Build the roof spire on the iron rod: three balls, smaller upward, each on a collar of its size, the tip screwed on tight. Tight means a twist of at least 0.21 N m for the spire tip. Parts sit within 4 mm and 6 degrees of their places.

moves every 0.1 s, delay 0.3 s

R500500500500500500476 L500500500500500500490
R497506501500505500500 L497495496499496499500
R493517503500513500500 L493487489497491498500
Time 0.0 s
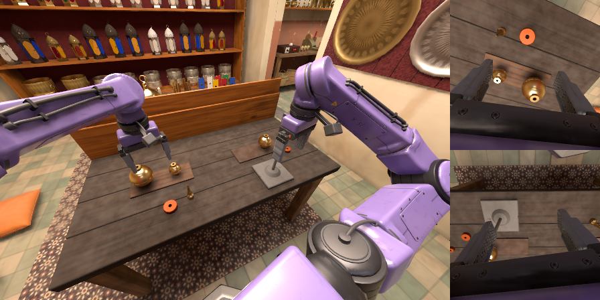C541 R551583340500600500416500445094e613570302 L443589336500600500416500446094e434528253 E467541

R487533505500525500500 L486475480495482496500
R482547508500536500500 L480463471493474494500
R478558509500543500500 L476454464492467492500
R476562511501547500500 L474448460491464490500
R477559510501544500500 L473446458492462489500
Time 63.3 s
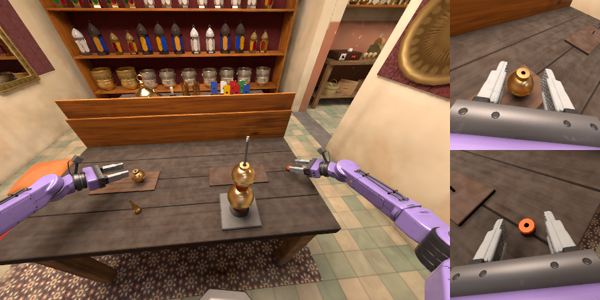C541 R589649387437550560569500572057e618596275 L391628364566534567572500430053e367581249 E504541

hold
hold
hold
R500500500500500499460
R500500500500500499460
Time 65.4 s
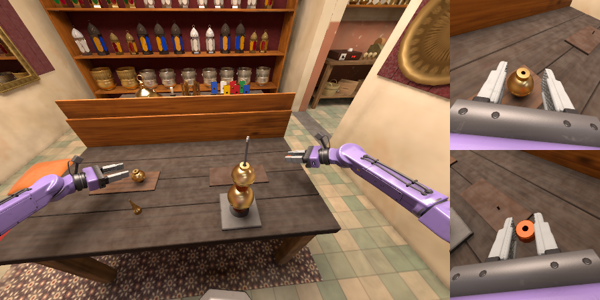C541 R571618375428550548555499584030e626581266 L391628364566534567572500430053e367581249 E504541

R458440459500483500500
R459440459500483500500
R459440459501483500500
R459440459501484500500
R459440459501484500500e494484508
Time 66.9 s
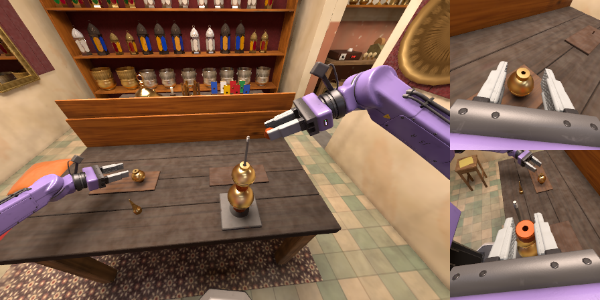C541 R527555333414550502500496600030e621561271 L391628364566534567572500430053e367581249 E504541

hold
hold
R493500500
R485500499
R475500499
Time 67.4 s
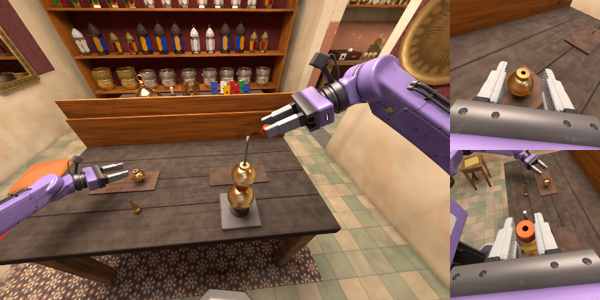C541 R526553331413550501499496600030e621560271 L391628364566534567572500430053e367581249 E504541

R469501499
R470501499
R474501499
R483501499
R491502499
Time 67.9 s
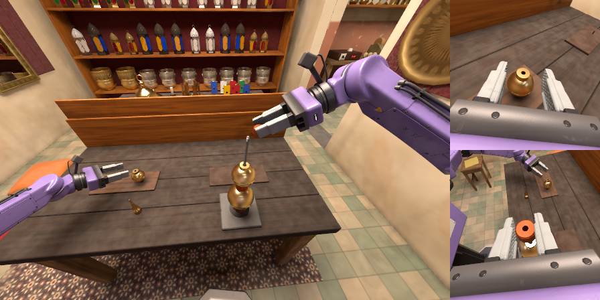C541 R518553331414550501499496600030e618558274 L391628364566534567572500430053e367581249 E504541

R497503500
R499503500
R500504500
R500504500e501506502
R500505500e501506502
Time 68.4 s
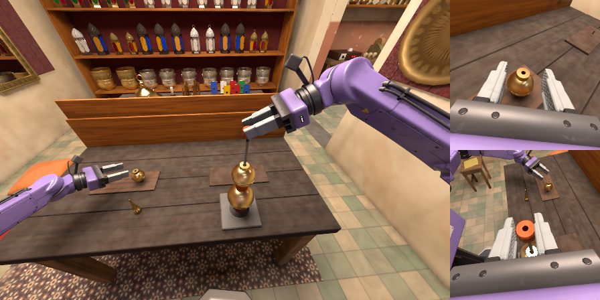C541 R513554331413550501499496600030e616558275 L391628364566534567572500430053e367581249 E504541

R501505500
hold
hold
R500501499
hold
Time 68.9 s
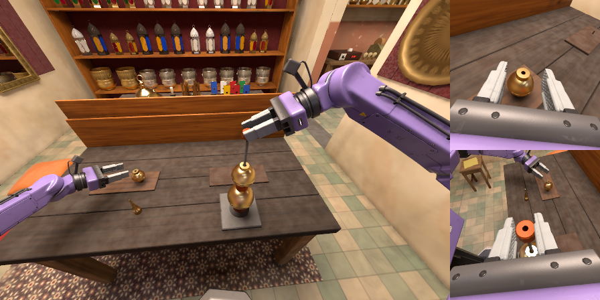C541 R513556331413550501499496600030e617559276 L391628364566534567572500430053e367581249 E504541

hold
R500500500
hold
R500502500
R500504499
R500506499
R500507499
R500508499
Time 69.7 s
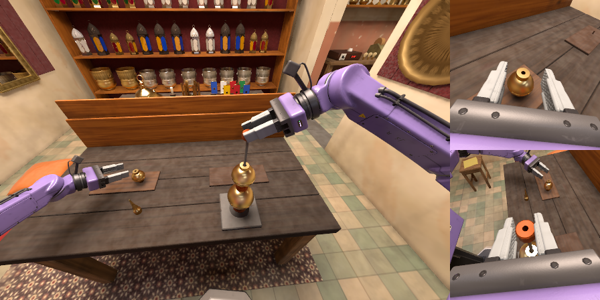C541 R513557331414550501499496600030e617560276 L391628364566534567572500430053e367581249 E504541

R500509499
hold
hold
hold
hold
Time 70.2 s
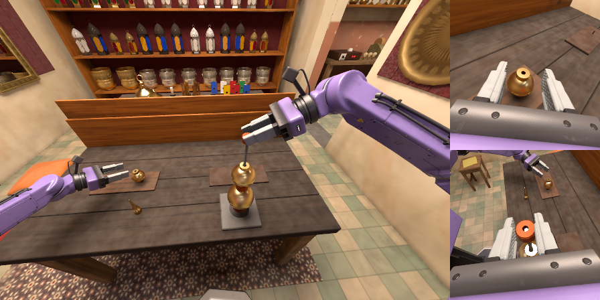C542 R513560330413550501499496600030e618561275 L391628364566534567572500430053e367581249 E504541

hold
R500509499498499500500
R500518500497499500500
R500529500496499500500
R500536501497500500500
R500541501e506517498
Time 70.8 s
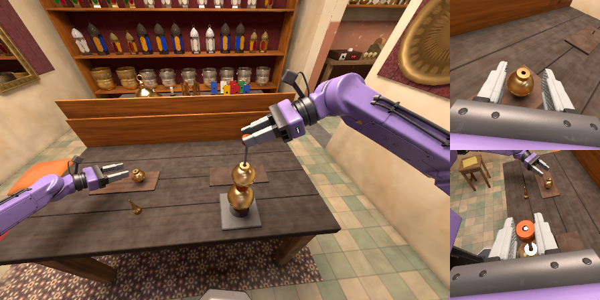C541 R513562331413550500498497600030e618562275 L391628364566534567572500430053e367581249 E504541

R500542500e506519498
R500536500
R500529499
R500521500
R500516500
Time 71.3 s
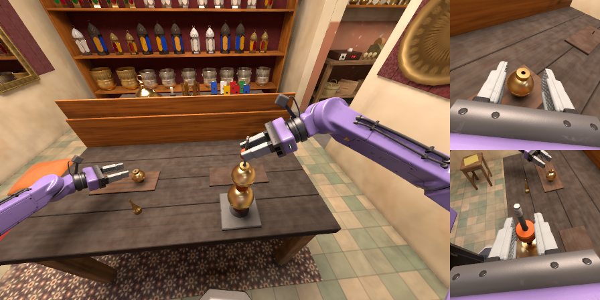C541 R513576331413550499498500600030e620567275 L391628364566534567572500430053e367581249 E504541

R500510500
hold
hold
hold
R500501500500500500527
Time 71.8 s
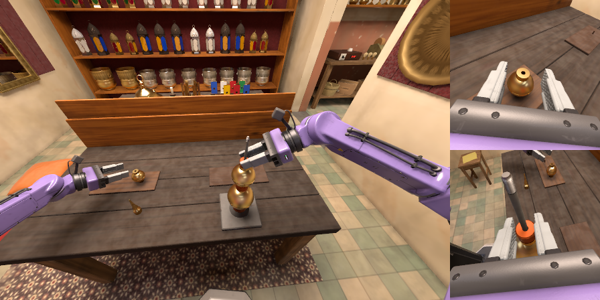C541 R513582331413550499498500600030e620569274 L391628364566534567572500430053e367581249 E504541

hold
hold
hold
R502499500 L501501501
R512497500 L505506505
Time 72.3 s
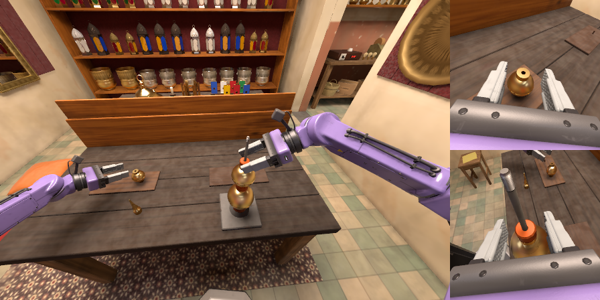C541 R513582331413550499498500600057e621569274 L391628364566534567572500430053e367581249 E504541

R525494500 L511511510
R542491500 L515516514
R556489500e518505472 L518518516
R566490499e519506468 L516517515
R568493498e518509468 L513514513
R561496497 L508508509
R549499497
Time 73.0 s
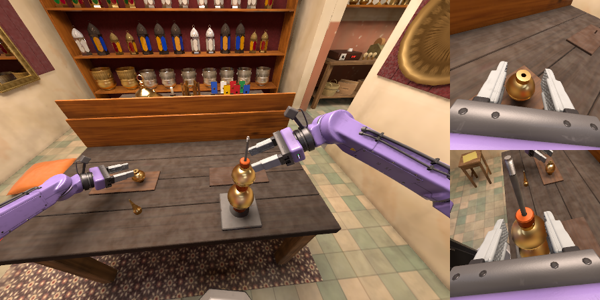C541 R525580331413550499499500600057e626570266 L395632368566534567571500430053e368582254 E504541

R532500497
L501501500
L500501500
hold
hold
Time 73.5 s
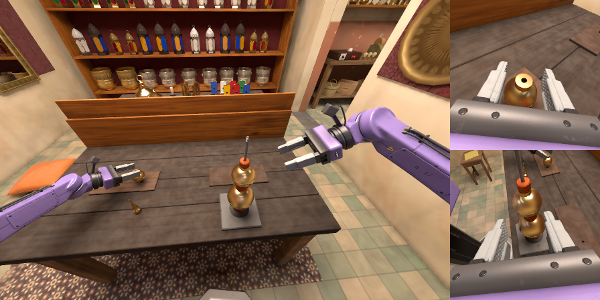C541 R545579330413550499499500600057e630572258 L398635371566534567572500430053e369582257 E504541

hold
L500500500500500500460
L500500500500500500460
L500500500500500500460
L500500500500500500475
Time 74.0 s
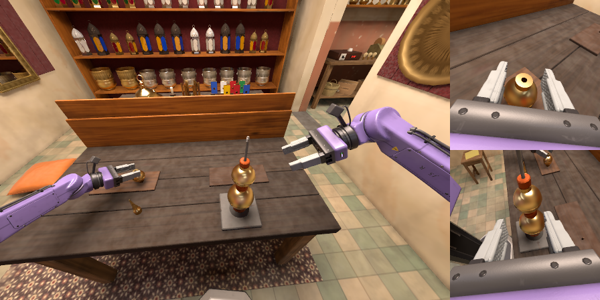C541 R546579330413550499498500600057e630572258 L398635371566534567572500430048e369582257 E504541

L500498500
L500487500
L501474499
L504457498500501500500
L511445496500503500500
L524440491500506500500
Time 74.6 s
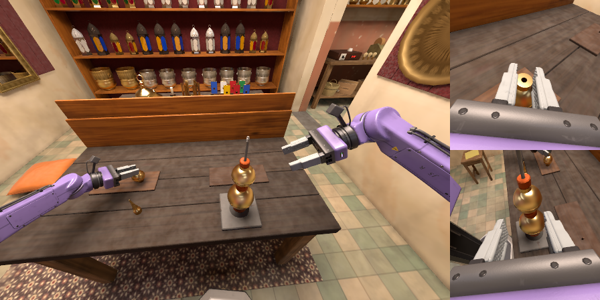C542 R546579330413550499498500600057e630572258 L398633371566534567572500430025e369582256 E504541

L539441486500510500500
L551444482501513500500
L558447480501515500500
L561449479501516500500
L561449478501517500500
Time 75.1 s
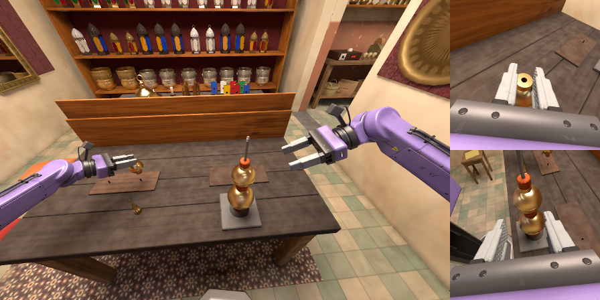C541 R546579330413550499498500600057e630572258 L407613367571534562566500425025e367580250 E504541

L561449478501517500500
L561449478501517500500
L562450478501517501500
L561450477500517500500
L561449477501517500500
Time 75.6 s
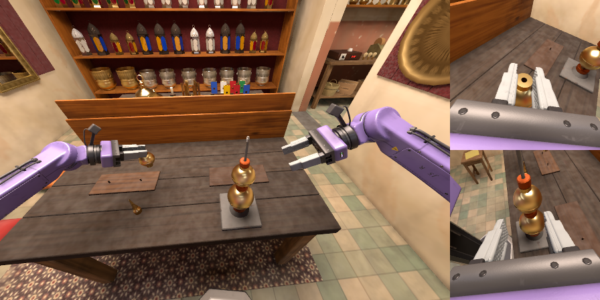C541 R546579330413550499498500600057e630572258 L430594360582534546549501413025e368579252 E504541

L560450477500516500500e507492529
L561449477501516500500e509492533
L561450477501516500500
L560449478501516500500
L560450477501517500500
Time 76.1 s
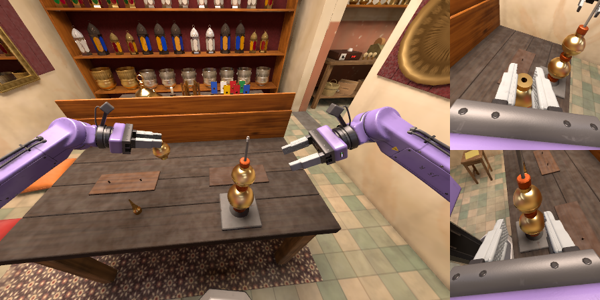C541 R546578330413550499498500600057e630572258 L452575351590535528529502404025e370575261 E504541

L560449477501517500500
L560450477501516500500
L560449477501516499500e529478542
L559450477500516499500e533476541
L559452478500515499500e537477541
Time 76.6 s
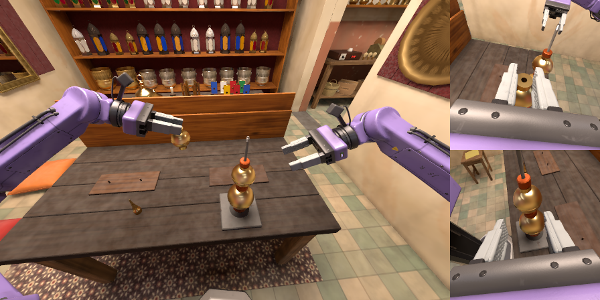C541 R546579330413550499498500600057e630572258 L475557343593535509508503400025e377569276 E504541

L559458479500514500500
L558467481501511500500
L557477483501509499500
L553487486
L550495489500503499500e528490519
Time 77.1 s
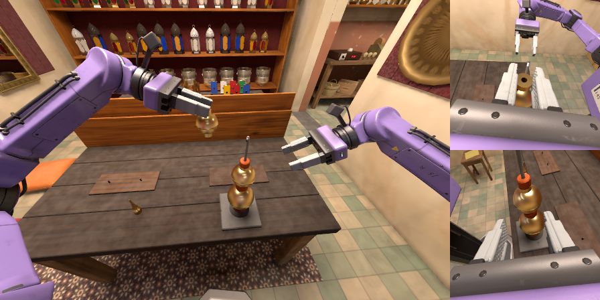C541 R546579330413550499498500600057e630572258 L497540335593535491489503401025e390560290 E504541

L544501492
L538504494
L526504496
L515502497
hold
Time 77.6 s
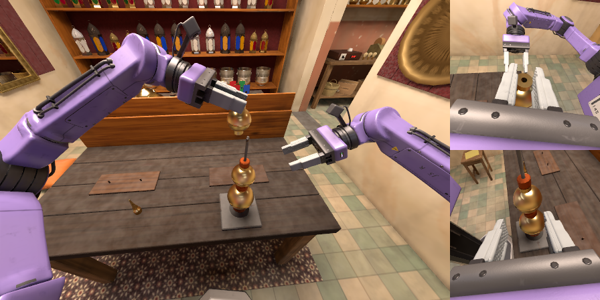C541 R546579330413550499498500600057e630572258 L515538331593534486484503401025e400556297 E504541

hold
hold
hold
L499502500
L499504500
L499506500
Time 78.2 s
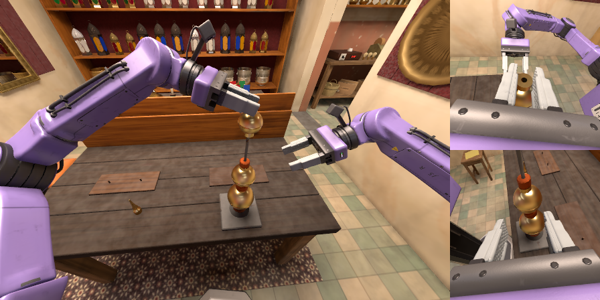C541 R546579330413550499498500600057e630572258 L519538330593534486484504401025e402555298 E504541

L499506500
L499506500
L500506500
hold
hold
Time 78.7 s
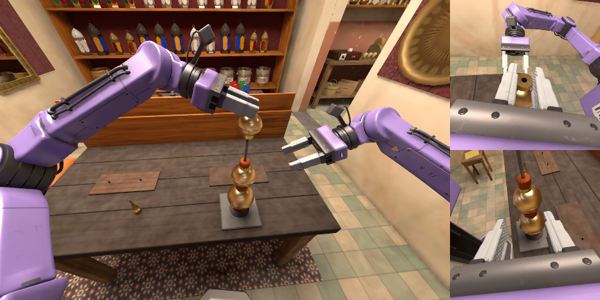C541 R546579330413550499498500600057e630572258 L519540330593534486484503401025e402556298 E504541

hold
hold
L499502499
L499504499
L499506498
L500507499
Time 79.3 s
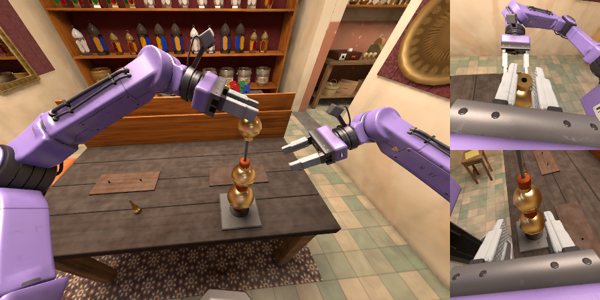C541 R546579330413550499498500600057e630572258 L519541330593534486484504401025e401556298 E504541

L500508499
L500509499
hold
hold
hold
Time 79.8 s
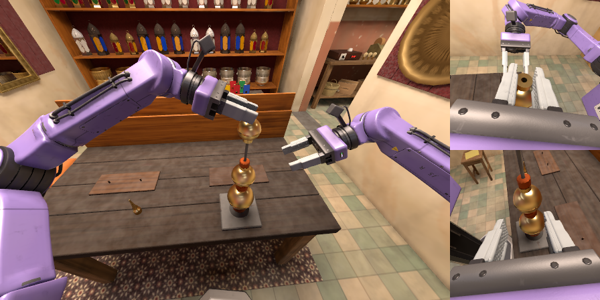C541 R546579330413550499498500600057e630572258 L518544330593534487484504401025e400557298 E504541

hold
hold
L500509501498500500500
L500519502496500501500e499512503
L500531503
L500537502
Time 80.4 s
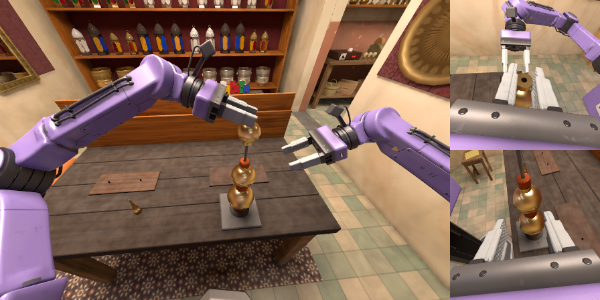C542 R546579330413550499498500600057e630572258 L518545330593534487484504401025e400558298 E504541

L500536501
L500531500499500500500
L500524499
L500518500
L500512500
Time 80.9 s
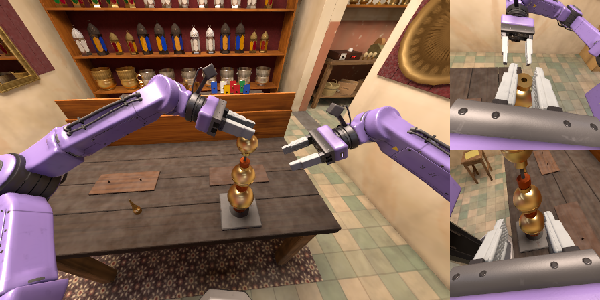C541 R546578330413550499498500600057e630572258 L519557330593534485484500401025e398563298 E504541

hold
hold
hold
L500501500500500500528
hold
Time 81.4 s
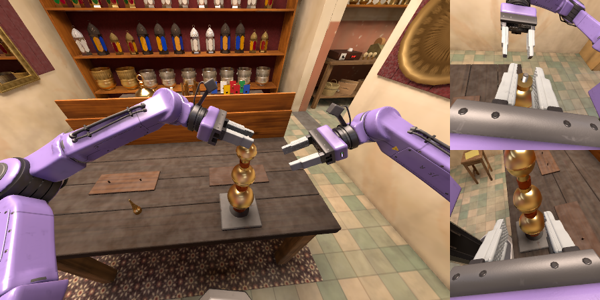C541 R546578330413550499498500600057e630572258 L519562331593534485484500401025e397565298 E504541

hold
hold
L498499500
L488496501
L475494503e487504491
L457494505501501502500e479506484
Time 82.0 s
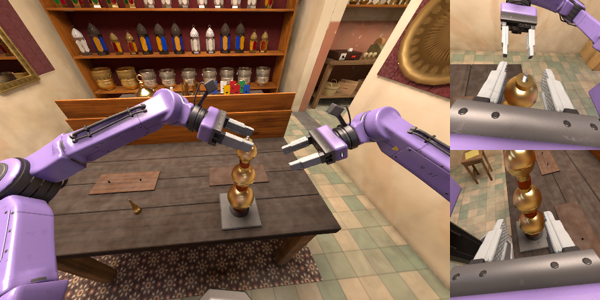C541 R546578330413550499498500600057e630572258 L519562331593534485484500401053e397565298 E504541

L442499506501503505500e475507480
L433513503502506511500e475504478
L430527500503509517503e478502479
L429540497505512522500e481500480
L429547495506513524500e484500482
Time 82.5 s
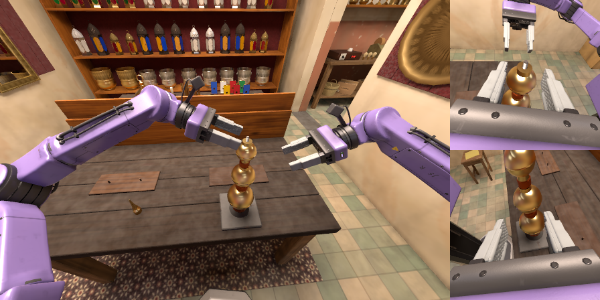C541 R546579330413550499498500600057e630572258 L507561332592536485483500401053e390567293 E504541

L429550495507514525500e485502483
L428551495508514526500e485502482
L428551496509514526500e487503484
L428551496510514526500
L428550497510514525500
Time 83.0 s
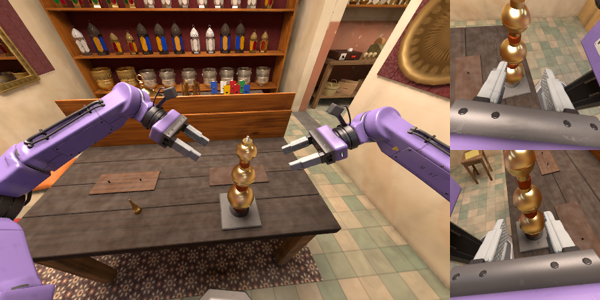C541 R546578330413550499498500600057e630572258 L481575331576560476469501405055e383568285 E504541

L427550497511514525500
L427549497512514524500
L427549497513514524500
L427548498514514524500e484513473
L427548499514514523500
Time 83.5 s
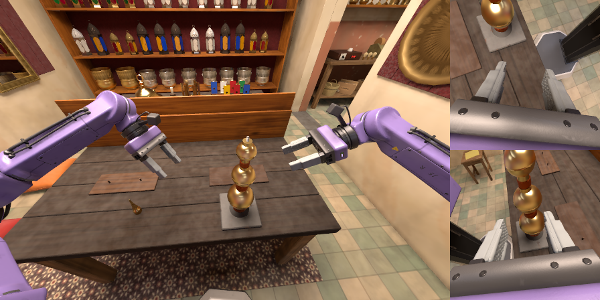C541 R546579330413550499498500600057e630572258 L454594330550583475453501412056e378569278 E504541

L427548500515514523500
L428547500516514522500
L433549500515513520500
L441549500514511517500
L457546500510508513500
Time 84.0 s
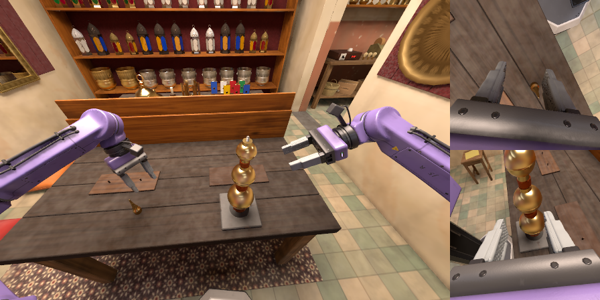C541 R546578330413550499498500600057e630572258 L428612330520597485439501421056e372574267 E504541

L473540500507506508500
L486528500
hold
hold
hold
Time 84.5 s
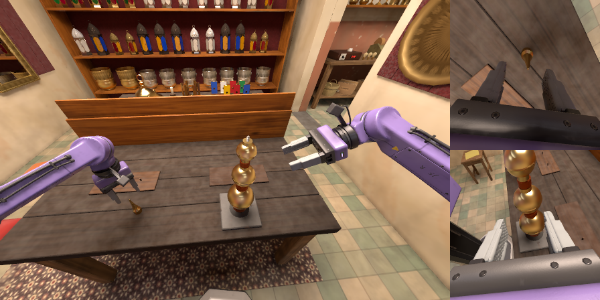C541 R546578330413550499498500600057e630572258 L409629330501600499429500429056e369578257 E504541

hold
hold
L500510500
L500520500
L500532500
L500538500
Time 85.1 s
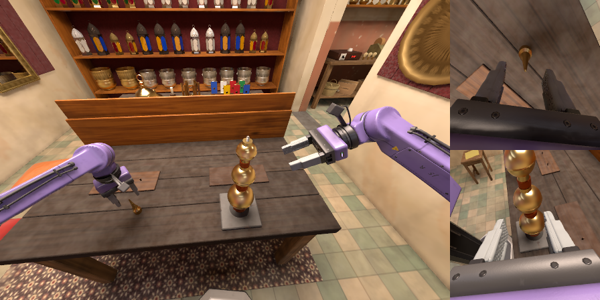C541 R546578330413550499498500600057e630572258 L408632330500600500429500430056e368578256 E504541

L500539499
L500537499
L500532499
L500526500
L500522500
